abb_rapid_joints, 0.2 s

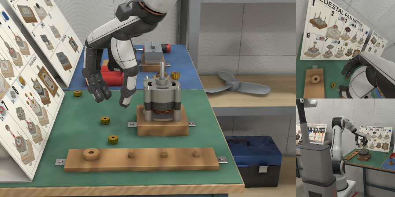R joints -14 22 87 -56 66 58, 722 65 113, -1 0 -100, 72 -70 -1, 38, tips 21 37 176, 34 95 178, 9 96 178, -14 57 93, -30 56 85. Torso joints 397. Camera 729 882 450, -9 -92 -39, -100 10 0
MoveAbsJ [-14.4,22.5,87.1,-56.1,66.0,58.2], vmax, fine, tool0;
g_MoveTo 37.5;
Set_thumb [21.2,37.1,176.5];
Set_index [33.8,95.4,177.8];
Set_middle [9.0,96.4,178.4];
Set_ring [-14.0,56.7,93.2];
Set_little [-30.1,56.0,84.7];
Set_torso [397.4];

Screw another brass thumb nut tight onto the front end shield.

MoveAbsJ [-14.5,22.5,87.4,-56.0,65.1,59.0], vmax, fine, tool0;
g_MoveTo 37.3;
Set_thumb [20.6,37.0,176.4];
Set_index [33.6,95.2,177.9];
Set_middle [9.0,96.5,178.4];
Set_ring [-14.1,56.7,92.8];
Set_little [-30.2,55.0,84.4];
